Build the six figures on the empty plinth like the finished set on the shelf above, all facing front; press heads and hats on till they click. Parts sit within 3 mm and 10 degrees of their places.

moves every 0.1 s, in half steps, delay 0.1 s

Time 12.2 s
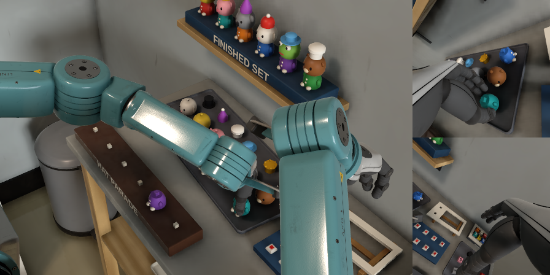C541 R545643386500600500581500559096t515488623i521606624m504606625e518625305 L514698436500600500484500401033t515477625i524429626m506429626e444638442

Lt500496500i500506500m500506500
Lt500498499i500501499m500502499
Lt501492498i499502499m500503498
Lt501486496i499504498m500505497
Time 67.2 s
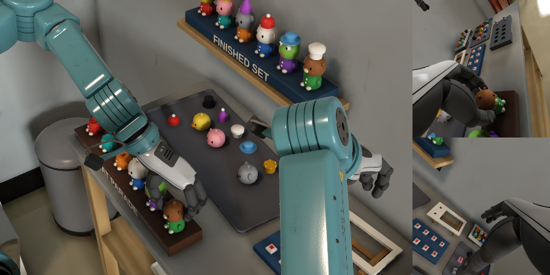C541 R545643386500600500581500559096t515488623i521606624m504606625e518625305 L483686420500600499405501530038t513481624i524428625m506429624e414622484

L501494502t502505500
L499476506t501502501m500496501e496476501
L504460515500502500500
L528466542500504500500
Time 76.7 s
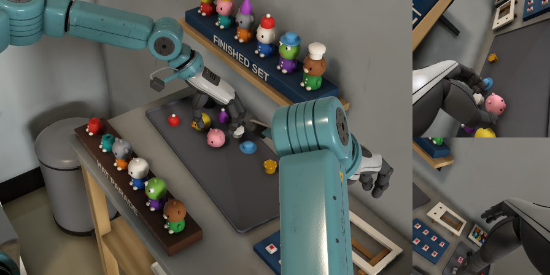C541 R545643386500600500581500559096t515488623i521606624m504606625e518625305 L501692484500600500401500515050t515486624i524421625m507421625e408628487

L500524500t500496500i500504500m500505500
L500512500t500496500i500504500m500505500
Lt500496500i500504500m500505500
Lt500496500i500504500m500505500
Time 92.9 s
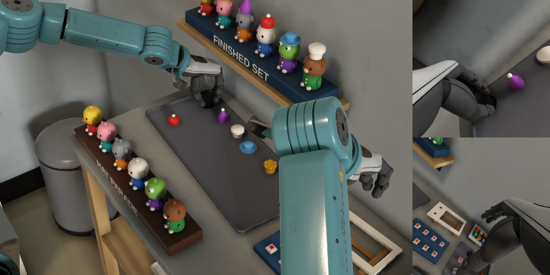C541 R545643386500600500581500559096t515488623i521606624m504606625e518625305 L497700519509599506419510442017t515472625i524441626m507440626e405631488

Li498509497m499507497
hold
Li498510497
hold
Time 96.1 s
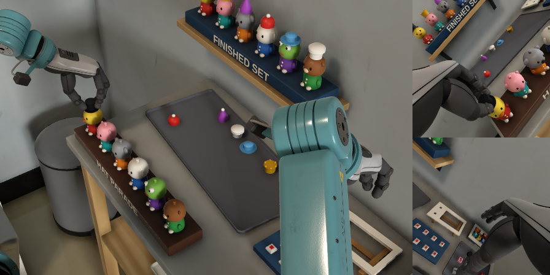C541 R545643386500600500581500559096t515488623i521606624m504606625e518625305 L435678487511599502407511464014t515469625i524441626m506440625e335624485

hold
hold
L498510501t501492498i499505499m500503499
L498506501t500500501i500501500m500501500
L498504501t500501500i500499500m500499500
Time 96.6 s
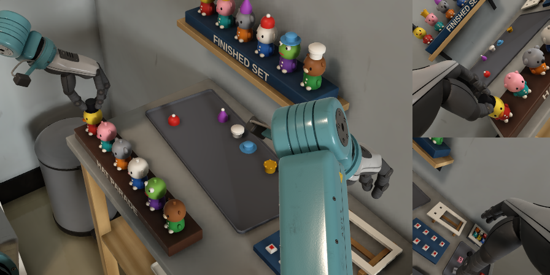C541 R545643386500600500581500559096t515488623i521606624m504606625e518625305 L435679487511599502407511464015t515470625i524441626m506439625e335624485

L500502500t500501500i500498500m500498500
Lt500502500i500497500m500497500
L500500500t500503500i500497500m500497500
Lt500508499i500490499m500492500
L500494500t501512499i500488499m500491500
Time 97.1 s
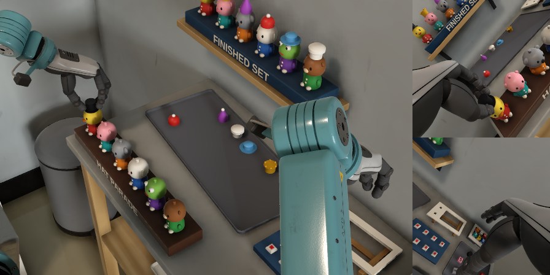C541 R545643386500600500581500559096t515488623i521606624m504606625e518625305 L435679487510599502407510464020t515472625i524438626m506436625e335624485

L503468500500500503500t501508499i500491499
L512446503499500506500t500502500i500496500
L547456514499500511500t500498500
L578482525497500515500e600466547
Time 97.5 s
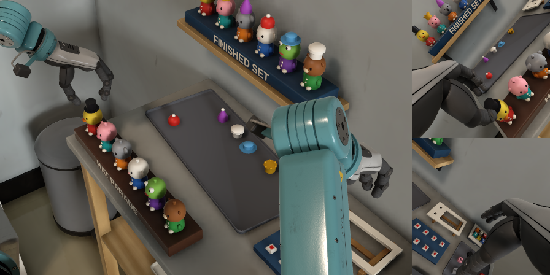C541 R545643386500600500581500559096t515488623i521606624m504606625e518625305 L435674487509600502407509464040t515482624i524427625m506428625e336623486

L595516530497500512500
L591540533
L586560529500500503500
L585566530
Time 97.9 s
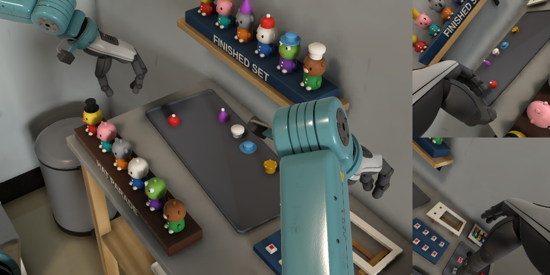C541 R545643386500600500581500559096t515488623i521606624m504606625e518625305 L454674493500600500407500464038t515480624i524427626m506427625e359618494

L582570530
L573568529
L559558527
L544544521
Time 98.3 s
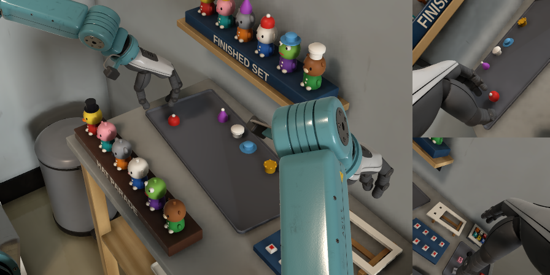C541 R545643386500600500581500559096t515488623i521606624m504606625e518625305 L471688499499600500407499464038t515480624i524427626m506427625e378621495

L524524512
hold
L500502500
hold
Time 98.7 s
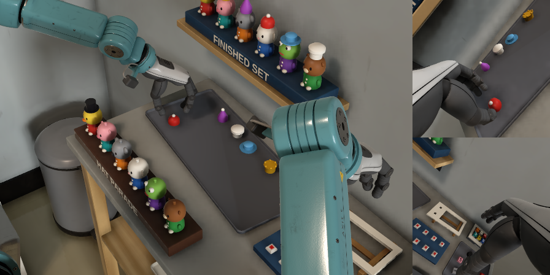C541 R545643386500600500581500559096t515488623i521606624m504606625e518625305 L477694502499600500407499464038t515480624i524427626m506427625e385624495

hold
hold
L498518501t500496500i500506500m501505500e504502499
L498536501e506508498
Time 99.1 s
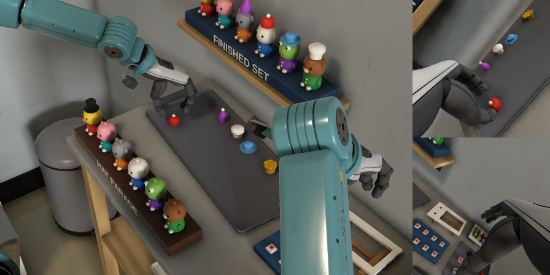C541 R545643386500600500581500559096t515488623i521606624m504606625e518625305 L477694502500600500407500464038t515480624i524427626m506427625e385625495

L500534500t500496500i500506500m500505500
L500522500t500497500i500506500m500505500
L500512500t500497500i500506500m500505500
Lt500497500i500506500m500505500
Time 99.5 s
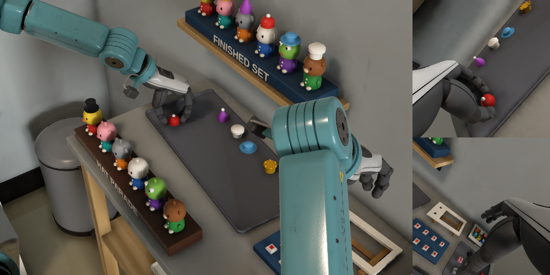C541 R545643386500600500581500559096t515488623i521606624m504606625e518625305 L477700502499600500407499464027t516475624i524434626m506433625e386627494

Lt499496500i500506500m500505500
Lt500501500i500501500m500505500
Lt500498499i499503499m500501499
Lt501493498i499504498m500502498
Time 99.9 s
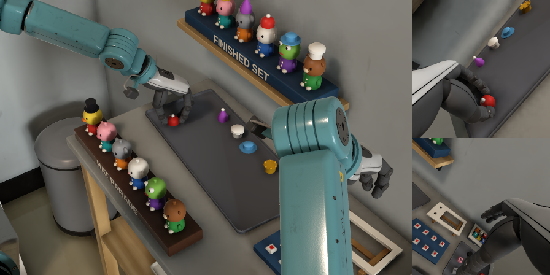C541 R545643386500600500581500559096t515488623i521606624m504606625e518625305 L477701502500600500407500464022t515476625i524439626m507439626e386627494

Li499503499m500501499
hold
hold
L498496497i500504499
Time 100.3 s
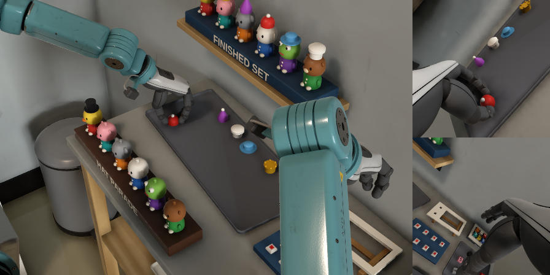C541 R545643386500600500581500559096t515488623i521606624m504606625e518625305 L477701502499600500407499464021t515474624i524439626m507438625e386627494

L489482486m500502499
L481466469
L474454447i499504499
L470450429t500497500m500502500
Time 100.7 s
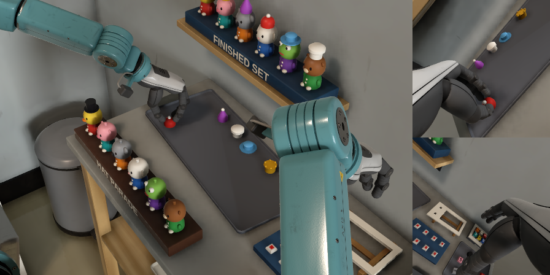C541 R545643386500600500581500559096t515488623i521606624m504606625e518625305 L474696497500600500407500464013t516469623i524442625m507440624e383625495

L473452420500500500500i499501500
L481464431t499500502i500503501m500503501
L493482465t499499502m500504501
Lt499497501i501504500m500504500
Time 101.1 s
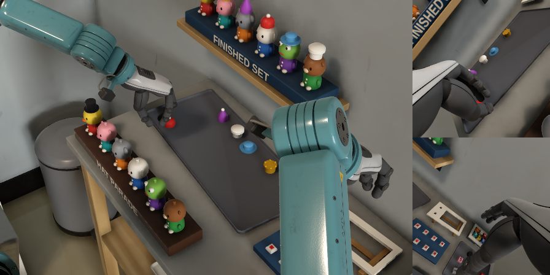C541 R545643386500600500581500559096t515488623i521606624m504606625e518625305 L469687483500600501407500464010t516468624i523444626m507442625e378622495

L500502500t500494500i500505500m500505500
Lt500493500m500505500
L500500503t500501500i500493500m500494500
L503498513t500509500i499490499m500487500
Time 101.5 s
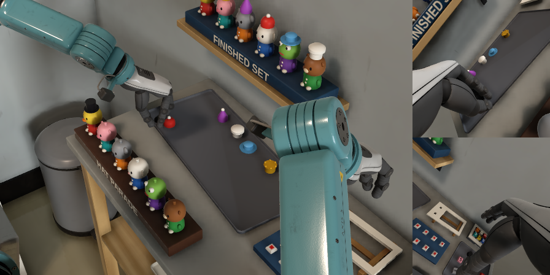C541 R545643386500600500581500559096t515488623i521606624m504606625e518625305 L469687483500600500407500464000t515462625i524449626m507448626e378622495

L506496523t500515500i500481500m500482500
L505496526t500514500i500484500m500486500
L507500528
L510508533
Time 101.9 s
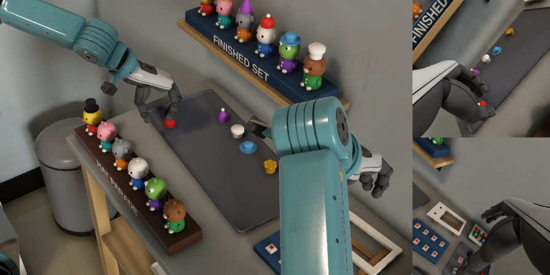C541 R545643386500600500581500559096t515488623i521606624m504606625e518625305 L470686487500600500407500464033t515477625i524430626m507429625e378622495

L514514537i500498500
L514518540
L514516537
L515514529
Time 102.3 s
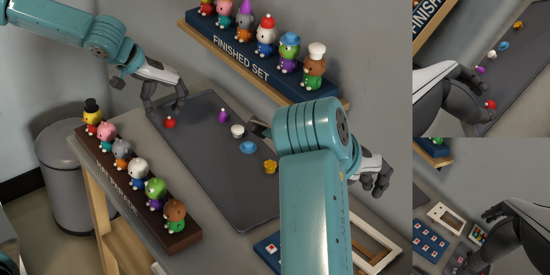C541 R545643386500600500581500559096t515488623i521606624m504606625e518625305 L473689495500600500407500464038t515480625i524427626m507427625e379623495

L514514522
L514514517
L511512514
L506506508
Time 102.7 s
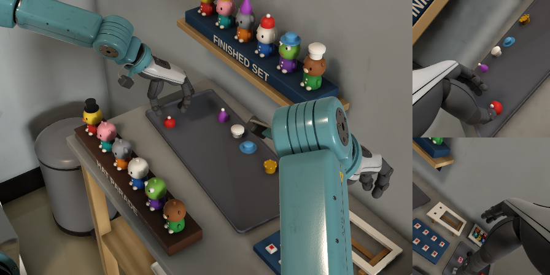C541 R545643386500600500581500559096t515488623i521606624m504606625e518625305 L476692500500600500407500464038t515480625i524427626m507427625e383624495

hold
hold
L500500500
hold
hold
L500500497
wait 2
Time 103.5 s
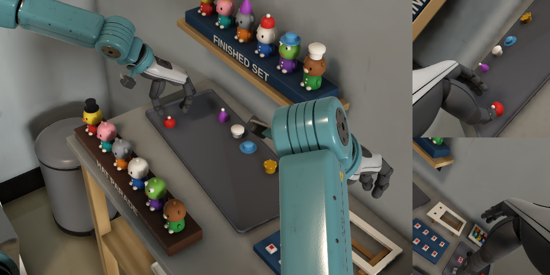C541 R545643386500600500581500559096t515488623i521606624m504606625e518625305 L476693500500600500407500464038t515480625i524427626m507427625e383625495

L493508501t500497500i500502500m500501500
L486518498t500493500i500506500m500505500
L489532499e497508500
L496540501t500494500i500506500m500505500e504510499
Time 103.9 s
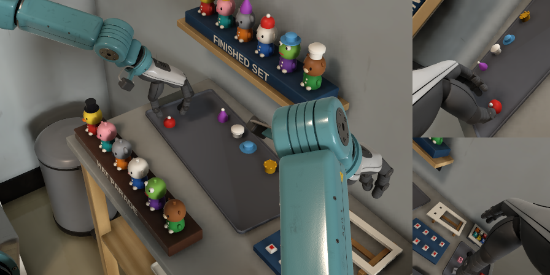C541 R545643386500600500581500559096t515488623i521606624m504606625e518625305 L475694500500600500407500464035t515478625i524428626m507428625e382626495

L500530500t500495500i500506500m500505500
L500516500t500495500i500506500m500505500
L500506500t500498500i500506500m500505500
Lt500496499i500502499m500501499
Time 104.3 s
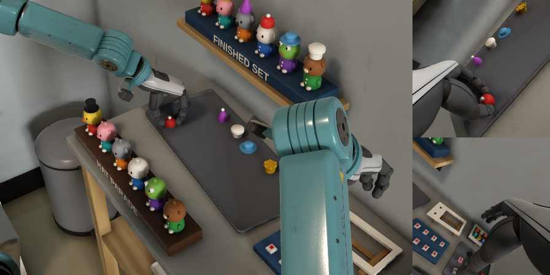C541 R545643386500600500581500559096t515488623i521606624m504606625e518625305 L475700500500600500407500464021t515471625i524436626m507435626e383627495

Lt501492498i499503499m499502499
Lt501491498
Lt501492498i499503499
Li500504499
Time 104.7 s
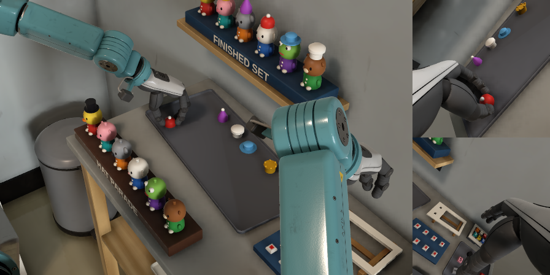C541 R545643386500600500581500559096t515488623i521606624m504606625e518625305 L475700500500600500407500464020t515470625i524437626m506435625e383628495

L498504501
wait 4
L497500500
L489486486
L479470470
L476454450
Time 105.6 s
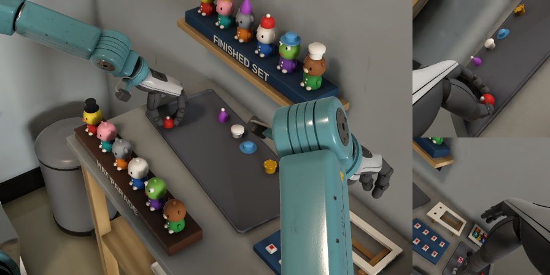C541 R545643386500600500581500559096t515488623i521606624m504606625e518625305 L473699498500600500407500464019t515470625i524437626m506435626e382627495

L476448433
L477450422
L480454416
L485458415e507480499
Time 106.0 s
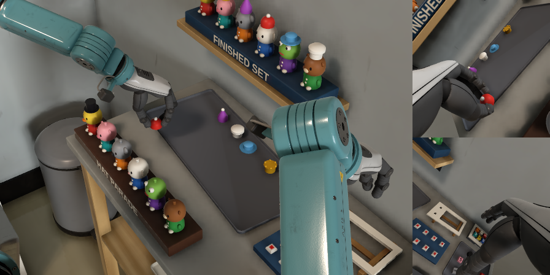C541 R545643386500600500581500559096t515488623i521606624m504606625e518625305 L468689485500600500407500464019t515470625i524437626m506435626e377624495

L486460414e519480498
L488462413e524482499
L490464412e532484498
L491466413e542484495
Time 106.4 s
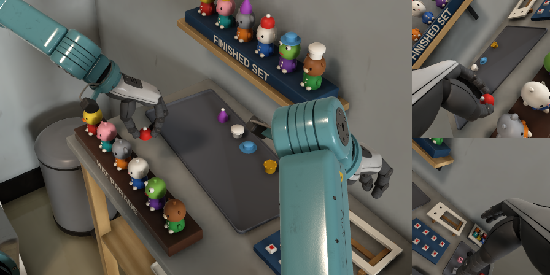C541 R545643386500600500581500559096t515488623i521606624m504606625e518625305 L465679465500600500407500464019t515470625i524437626m506435626e380620495

L492472418e549482492
L497478434
L500486452
L502494473
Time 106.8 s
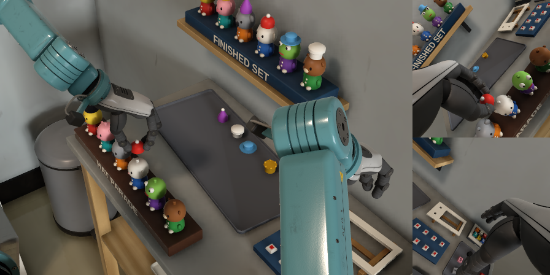C541 R545643386500600500581500559096t515488623i521606624m504606625e518625305 L464674449500600500407500464019t515470625i524437626m506435626e389617494

hold
hold
hold
L500510500t501489497i498507498m500505498
L500520500t501483494i498510496m500508496
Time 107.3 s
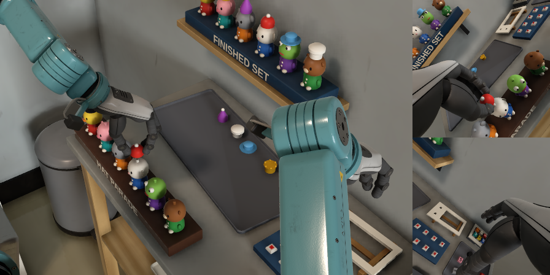C541 R545643386500600500581500559096t515488623i521606624m504606625e518625305 L464673447500600500407500464019t515470625i524437626m506435626e392616493

L500522500t501482494m500509496
L500518500t502482494i498510497
L500514500
L498510501
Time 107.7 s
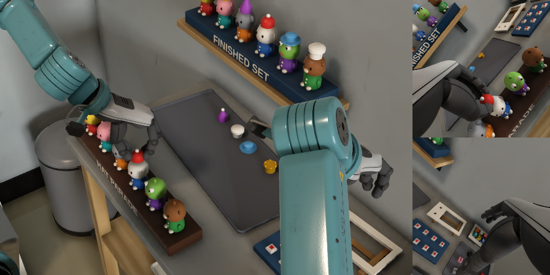C541 R545643386500600500581500559096t515488623i521606624m504606625e518625305 L464677447500600500407500464017t515469624i524438625m506436625e393619493

L498508501
L500506500
L500508500
L500510500
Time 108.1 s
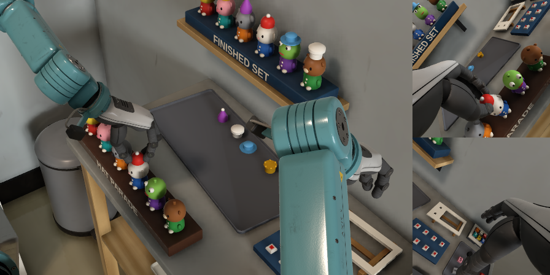C541 R545643386500600500581500559096t515488623i521606624m504606625e518625305 L464679447500600500407500464017t515469624i523437626m506436625e393620493

L500514500
L498516501
L500518503
hold
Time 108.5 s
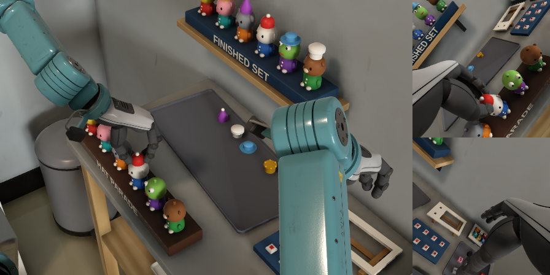C541 R545643386500600500581500559096t515488623i521606624m504606625e518625305 L464679446501600500407501464017t515469624i523438625m506436624e393620493

L498516501
hold
Lt501485496i500507498m500506498
L498512501t500495499i500502499m500502499
L498508501t500501500i500499500m500499500
L500506503t500501500m500499500
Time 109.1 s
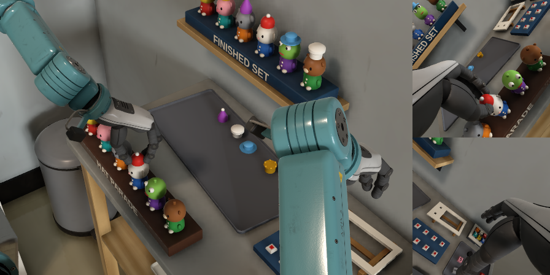C541 R545643386500600500581500559096t515488623i521606624m504606625e518625305 L464679446500600500407500464019t515470624i524437625m506436624e393620493

L498504501t500502500i499498500m500498500
Lt500502500i499497500m500497500
L498502501t500505500i500492500m500494500
Lt500508500i500490500m500491501
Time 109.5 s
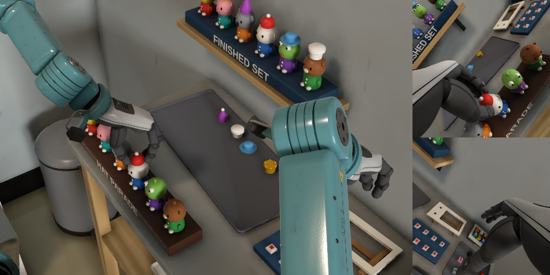C541 R545643386500600500581500559096t515488623i521606624m504606625e518625305 L464680447500600500407500464025t515473624i523434625m506433624e393620493

L500494500t500506500i501493500m500494501
L502470499i501498500m500498501
L508448504e499464498
L533452520500498500500t501500500e506464495
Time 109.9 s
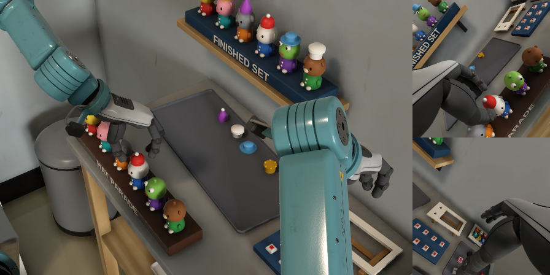C541 R545643386500600500581500559096t515488623i521606624m504606625e518625305 L464675447500600500407500464038t514480624i524426625m506426625e392619493

L562468538
L580496547500496500500
L585518550500496500500
L585532550500496500500
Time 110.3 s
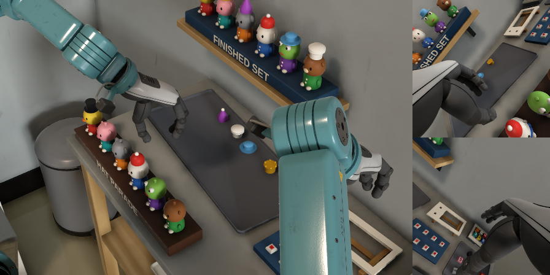C541 R545643386500600500581500559096t515488623i521606624m504606625e518625305 L477671455499600500408499462038t515480624i524427625m506427626e396615492

L583538552500496497500e546518484
L581542551500496497500
L581544551502496499500
L581546548502494499500
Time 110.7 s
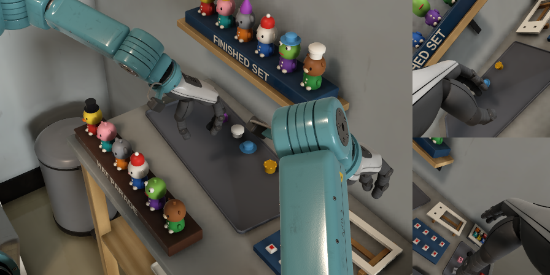C541 R545643386500600500581500559096t515488623i521606624m504606625e518625305 L495679466499600500409499459038t515480624i524427625m506427626e406619488

L578548548
L575550548500496497500e555532463
L571548546e555530457
L557540537502498499500
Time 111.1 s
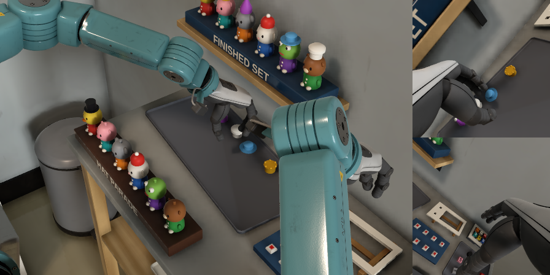C541 R545643386500600500581500559096t515488623i521606624m504606625e518625305 L512689476500600499410499456038t515480624i524427625m506427626e418626481

L541532526
L522518516
L506508505
hold
